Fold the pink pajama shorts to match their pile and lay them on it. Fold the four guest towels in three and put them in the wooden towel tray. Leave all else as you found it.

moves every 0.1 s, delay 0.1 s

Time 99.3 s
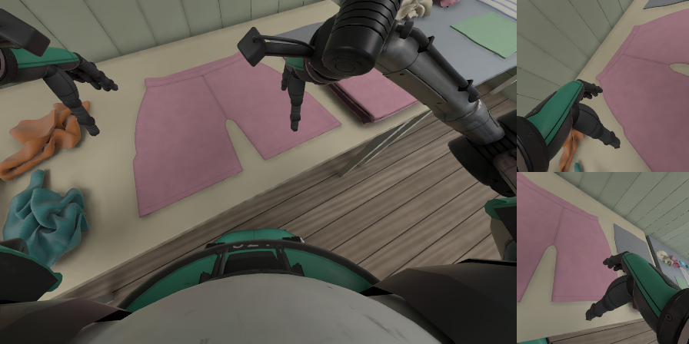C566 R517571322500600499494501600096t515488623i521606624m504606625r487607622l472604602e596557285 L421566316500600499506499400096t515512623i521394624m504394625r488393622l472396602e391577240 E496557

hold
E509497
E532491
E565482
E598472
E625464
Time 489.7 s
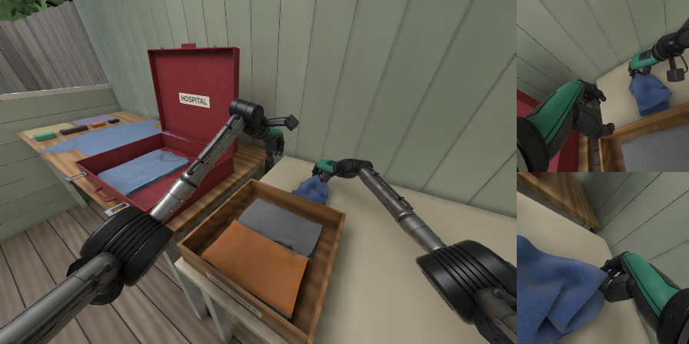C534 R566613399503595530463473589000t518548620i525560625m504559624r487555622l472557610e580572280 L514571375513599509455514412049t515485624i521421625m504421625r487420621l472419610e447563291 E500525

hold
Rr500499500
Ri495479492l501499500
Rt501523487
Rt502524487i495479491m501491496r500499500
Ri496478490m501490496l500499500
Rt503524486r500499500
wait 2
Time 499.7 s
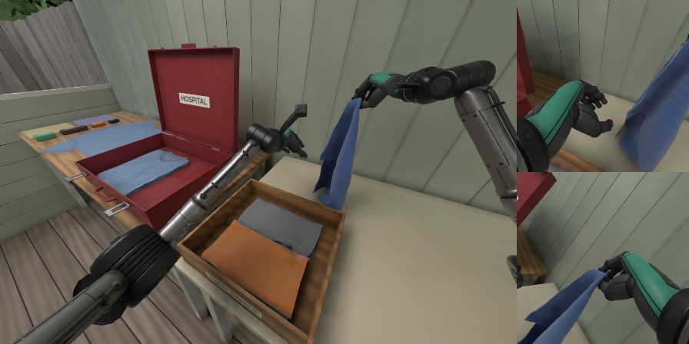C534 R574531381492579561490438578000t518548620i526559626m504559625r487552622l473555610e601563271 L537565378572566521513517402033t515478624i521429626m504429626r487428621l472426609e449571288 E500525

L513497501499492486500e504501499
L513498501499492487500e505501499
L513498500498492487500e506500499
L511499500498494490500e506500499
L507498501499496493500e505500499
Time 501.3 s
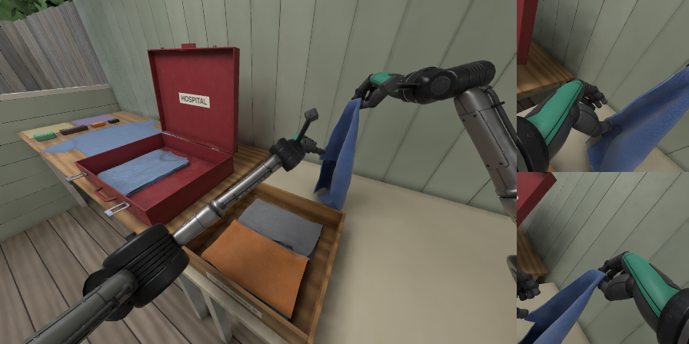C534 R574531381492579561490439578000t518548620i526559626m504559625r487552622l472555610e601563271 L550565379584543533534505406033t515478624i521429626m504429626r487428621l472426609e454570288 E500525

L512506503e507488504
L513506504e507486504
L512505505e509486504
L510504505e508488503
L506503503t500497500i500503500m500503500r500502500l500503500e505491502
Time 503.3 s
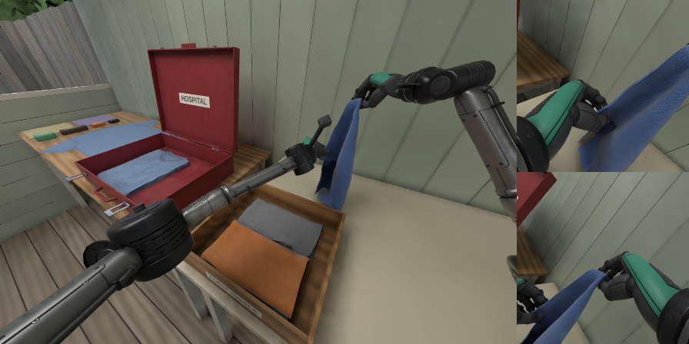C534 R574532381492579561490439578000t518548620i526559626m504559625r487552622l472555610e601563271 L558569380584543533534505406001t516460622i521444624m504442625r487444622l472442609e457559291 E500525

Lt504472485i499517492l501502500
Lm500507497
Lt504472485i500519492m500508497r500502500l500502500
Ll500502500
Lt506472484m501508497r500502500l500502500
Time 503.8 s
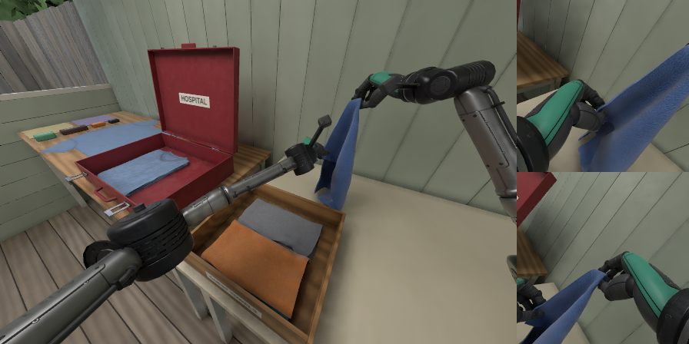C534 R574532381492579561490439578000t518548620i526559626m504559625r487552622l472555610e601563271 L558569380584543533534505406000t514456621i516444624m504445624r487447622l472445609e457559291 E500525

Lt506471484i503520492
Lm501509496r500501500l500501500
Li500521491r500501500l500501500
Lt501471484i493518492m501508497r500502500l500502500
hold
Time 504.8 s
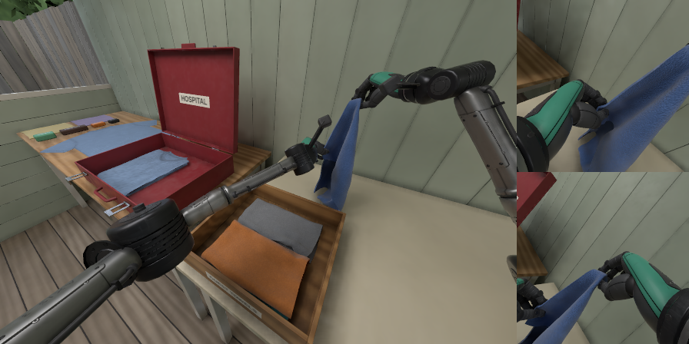C534 R574532381492579561490439578000t518548620i526559626m504559625r487552622l472555610e601563271 L558569380584543533534505406000t517454622i522445626m503449624r487451622l472449609e457559291 E500525

Li497523490
hold
Lr500501500
Lt503469482m502508496l500501500
hold
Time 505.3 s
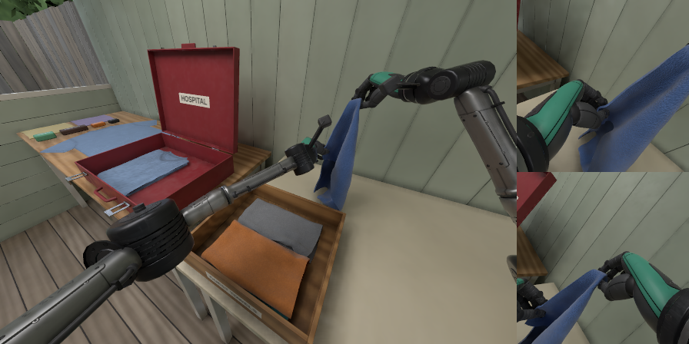C534 R574532381492579561490439578000t518548620i526559626m504559625r487552622l472555610e601563271 L558569380584543533534505406000t517455622i523446626m503449624r487452622l472450609e457559291 E500525

hold
hold
Lm500509495
hold
hold
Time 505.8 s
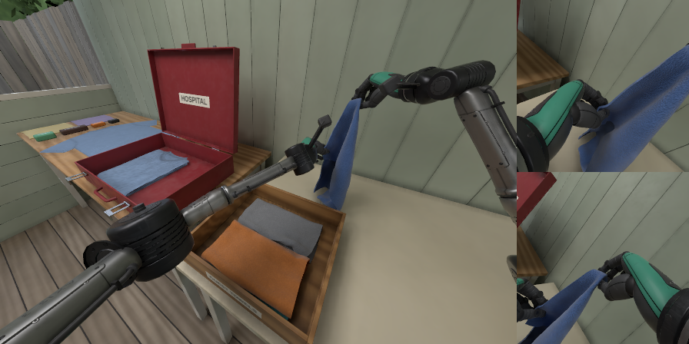C534 R574532381492579561490439578000t518548620i526559626m504559625r487552622l472555610e601563271 L558569380584543533534505406000t518455622i523445626m505449624r487452622l472451609e457559291 E500525

hold
hold
hold
hold
hold
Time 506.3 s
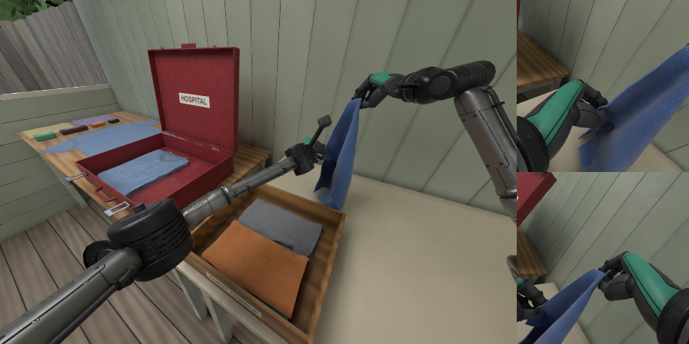C534 R574532381492579561490439578000t518548620i526559626m504559625r487552622l472555610e601563271 L558569380584543533534505406000t518455622i523445626m504449624r487452622l472451609e457559291 E500525

hold
hold
hold
hold
hold
hold
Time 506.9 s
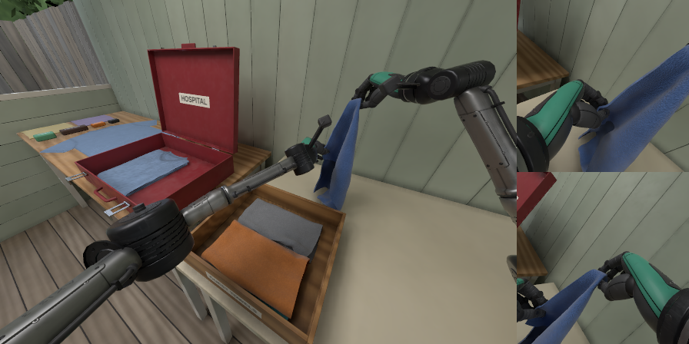C534 R574532381492579561490439578000t518548620i526559626m504559625r487552622l472555610e601563271 L558569380584543533534505406000t518455622i523445626m504449624r487452622l472451609e457559291 E500525

hold
hold
hold
R500496499500499500500 L496494499502500503500e493490504
R499492499501498500500 L491488499504501507500e486481508
R499487498501497500500 L486480499505502510500e481474509
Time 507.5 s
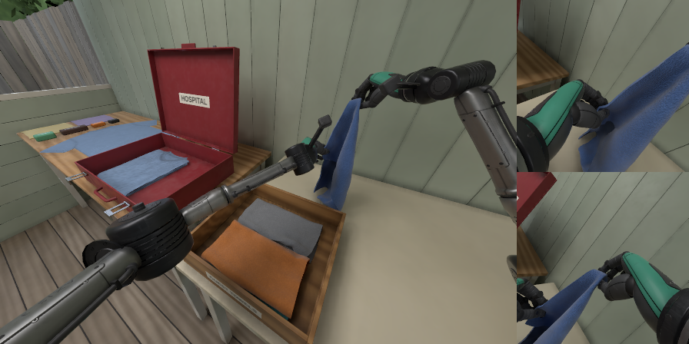C534 R574531381491579561489439578000t518548620i526559626m504559625r487552622l473555610e601562271 L557568380583544533534507406000t518455622i523445626m504449624r487452622l472451609e456557292 E500525

R498486498500497500500 L483477498506502513500e481476507
R499484498500497500500 L482473498507502514500e482477505
R498485498501496500500 L482473498507503514500e483478504
R499485498501496500500 L482472498507503514500e483477503
R499485499501497500500 L483471498507502514500e485477502
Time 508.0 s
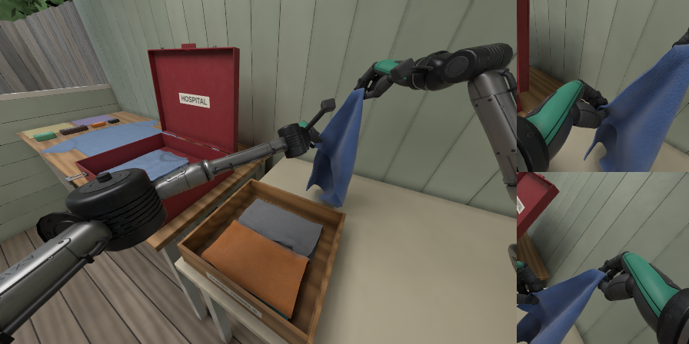C534 R573524380488578561485438577000t518548620i526559626m504559625r487552622l472555610e601559273 L548557380574557536527525407000t518455622i523445626m504449624r487452622l472451609e447545296 E500525

R499485499500497500500 L483469498507502513500e487477501
R499486498500497500500 L484469498507502513500e488477500
R498485498501496500500 L485467498507502513500e490476499
R499486498501496500500 L486468498506502513500e492477498
R499485498501497500500 L487467498506502513500e494475497
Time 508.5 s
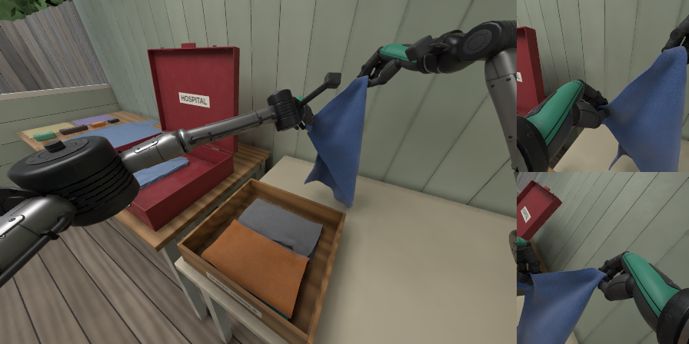C534 R573517379484578561480437575000t519548620i526559626m504558625r487552622l473555610e600554276 L539542380560568542516542411000t517455622i523445626m504449624r487452622l472451609e440533296 E500525

R499486498500497500500 L488467498506502513500
R499487499500497500500 L489467497506502513500
R499487499501497500500 L490466498506502512500
R499487498501497501500 L491467498507502512500
R499486498501497500500 L493466498507502513500
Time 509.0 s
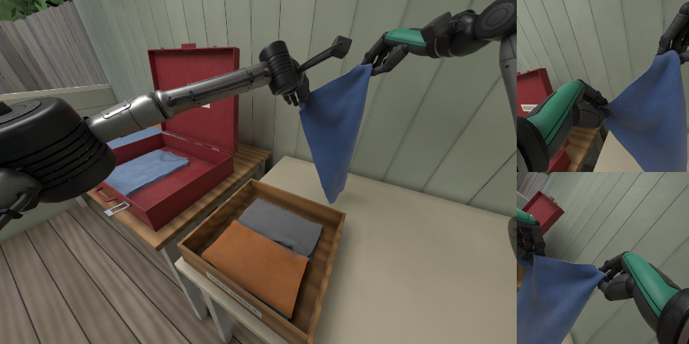C534 R572510379481577560476437573000t519548620i526559626m504558625r487552622l473555610e598550278 L532525379545575549502554416000t517455622i523445626m504449624r487452622l472451609e438521294 E500525

R499485498500497500500 L494466498507502513500e504477493
R499485498500496500500 L495465497507502513500
R499485498501496500500 L496465497507503514500
R499487499501497500500 L497468497506502513500
R499488500501498500500 L498473499505502510500
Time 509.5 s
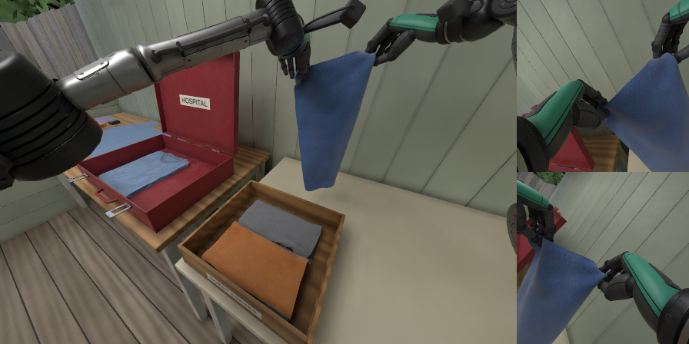C533 R571504379477577560471436571000t519548620i526559626m504558625r487552622l473555610e597546280 L529509379528577557484562423000t517455622i523445626m504449624r487452622l472451609e440512291 E500525

R499492500500498500500 L499482499504501507500
R499495499 L500491499
R500498499 L500496499501500501500
hold
hold
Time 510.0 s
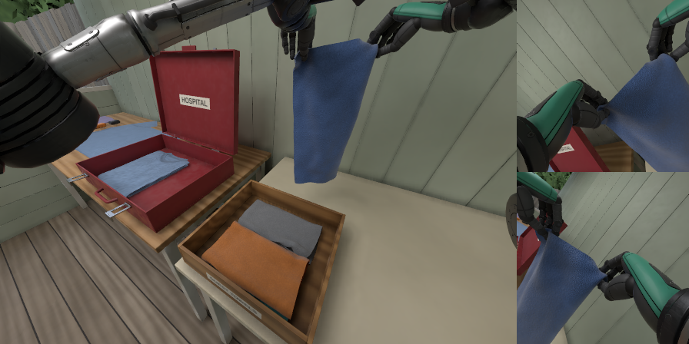C533 R571500378475577559469436570000t519548620i526559626m504558625r487552622l473555610e596543281 L528500379521577561476564427000t517455622i523445626m504449624r487452622l472451609e443507290 E500525

hold
hold
hold
hold
hold
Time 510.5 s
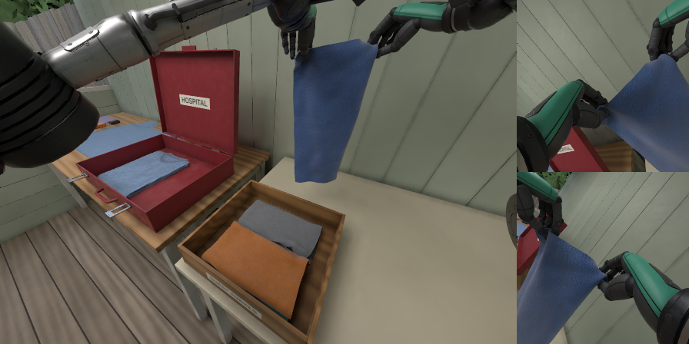C533 R571500379475577559469436570000t519548620i526559626m504558625r487552622l472555610e596543281 L528500379521576561476564427000t517455622i523445626m504449624r487452622l472451609e442507290 E500525

hold
hold
hold
hold
hold
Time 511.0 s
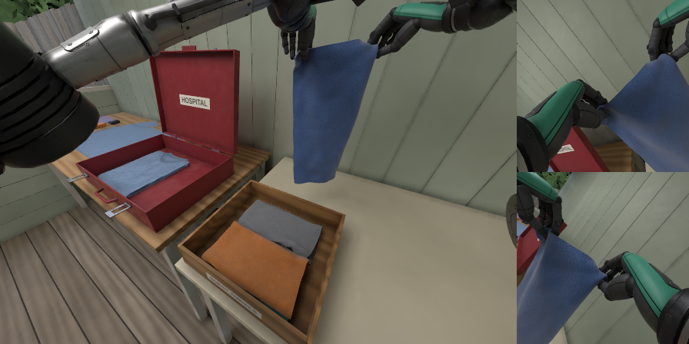C533 R571500379475577559469436570000t519548620i526559626m504558625r487552622l473555610e596543281 L528500379521576561476564427000t517455622i523445626m504449624r487452622l472451609e442507290 E500525

hold
hold
hold
hold
hold
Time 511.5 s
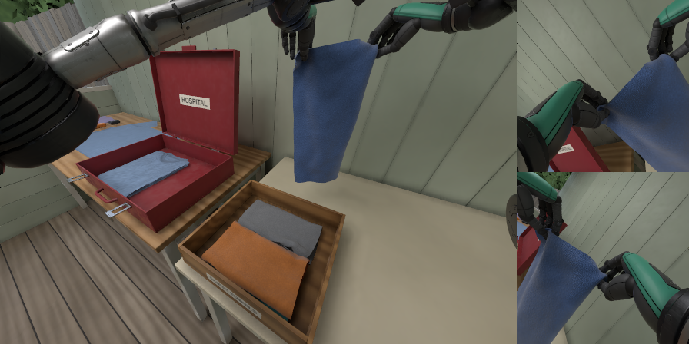C533 R571500379475577559469436570000t519548620i526559626m504558625r487552622l472555610e596543281 L528500379521576561476564427000t517455622i523445626m504449624r487452622l472451609e442507290 E500525

hold
hold
hold
hold
hold
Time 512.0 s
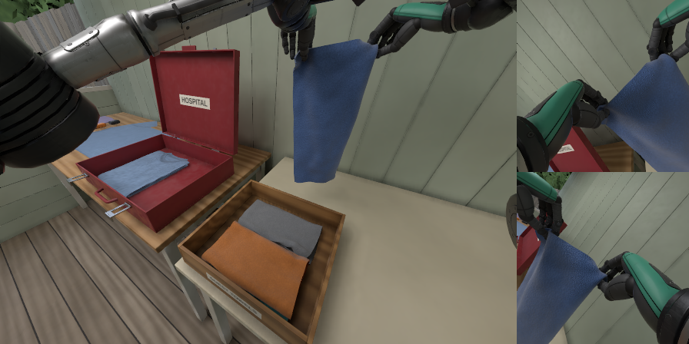C533 R571500379475577559469436570000t519548620i526559626m504558625r487552622l472555610e596543281 L528500379521576561476564427000t517455622i523445626m504449624r487452622l472451609e442507290 E500525

hold
hold
hold
hold
hold
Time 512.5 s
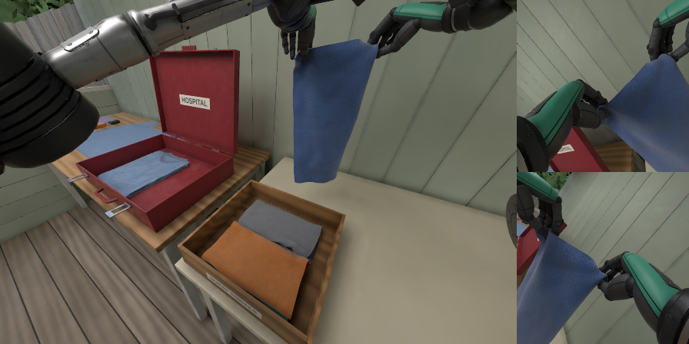C533 R571500379475577559469436570000t519548620i526559626m504558625r487552622l472555610e596543281 L528500379521576561476564427000t517455622i523445626m504449624r487452622l472451609e442507290 E500525

hold
hold
hold
hold
hold
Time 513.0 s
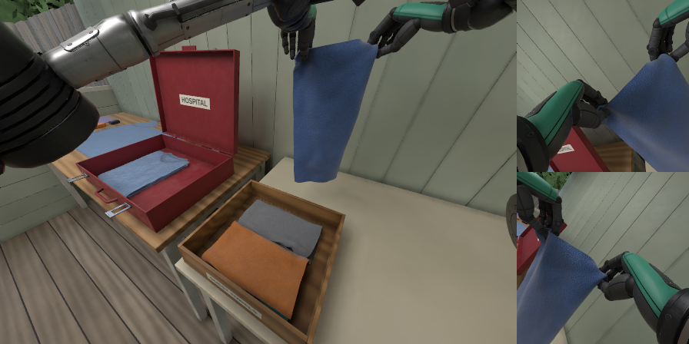C533 R571500379475577559469436570000t519548620i526559626m504558625r487552622l472555610e596543281 L528500379521576561476564427000t517455622i523445626m504449624r487452622l472451609e442507290 E500525

B499499499
B496496493
L500499499 B491491482
B484485470
B477479459
